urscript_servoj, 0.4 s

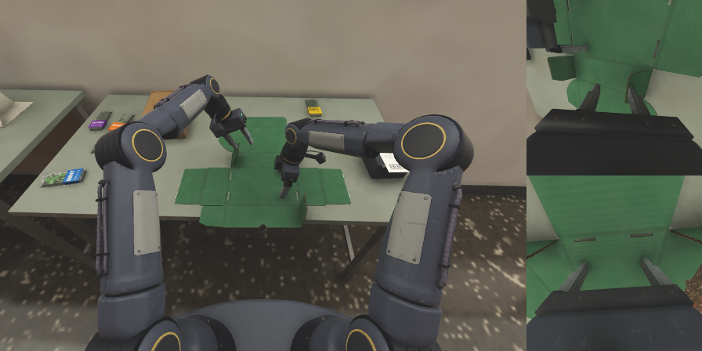R joints 1 52 23 81 -34 57 -56, 542 -64 816, 0 17 -98, -100 -1 0, 100. L joints -3 61 10 43 -4 76 9, 656 73 894, 0 -43 -90, 0 90 -43, 50. Torso joints 432. Base. Head 0 50. Camera 49 0 1442, 64 0 -77, 0 -100 0
servoj([0.0199, 0.9022, 0.4009, 1.4177, -0.5864, 0.9935, -0.9749]) # right
rq_move(24) # right
servoj([-0.0552, 1.0610, 0.1743, 0.7454, -0.0644, 1.3262, 0.1533]) # left
rq_move(138) # left
set_torso([0.432])
set_base([0.000, 0.000, 0.0000])
set_head([0.0015, 0.8722])

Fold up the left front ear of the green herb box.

servoj([0.0251, 0.9163, 0.3924, 1.4303, -0.5960, 0.9657, -0.9715]) # right
rq_move(23) # right
servoj([0.0135, 0.8307, 0.1837, 1.0312, -0.1372, 1.2864, 0.1489]) # left
set_base([0.000, 0.000, 0.0001])
